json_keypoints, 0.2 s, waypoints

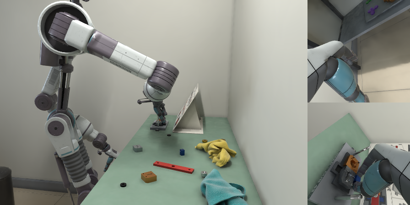R 545 189 826, 34 -11 -93, 38 92 3, 3, tips 22 42 153, 24 74 155, 9 56 79. L 217 303 445, -6 16 -99, -100 -1 6, 119, tips 22 14 152, 30 -130 154, 6 -130 154. Camera 182 -1447 1281, 17 97 -20, 98 -18 0
{"right": {"points": [504.4, 202.0, 938.4, 540.7, 177.9, 826.0, 549.6, 199.3, 826.7], "thumb": [21.7, 41.6, 152.9], "index": [24.2, 74.2, 154.5], "middle": [9.0, 56.3, 78.6]}, "left": {"points": [224.3, 284.5, 563.1, 147.4, 302.5, 449.2, 286.1, 304.3, 440.6], "thumb": [21.5, 13.6, 151.9], "index": [29.9, -129.7, 153.6], "middle": [5.8, -130.2, 154.5]}}

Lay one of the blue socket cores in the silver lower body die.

{"right": {"points": [504.4, 202.0, 936.6, 540.9, 178.6, 824.2, 549.3, 198.7, 824.8], "thumb": [21.7, 40.6, 152.9], "index": [24.2, 75.2, 154.6], "middle": [9.0, 56.3, 78.5]}, "left": {"points": [224.3, 284.5, 563.1, 147.3, 302.5, 449.1, 286.0, 304.3, 440.5], "thumb": [21.6, 13.5, 151.9]}}
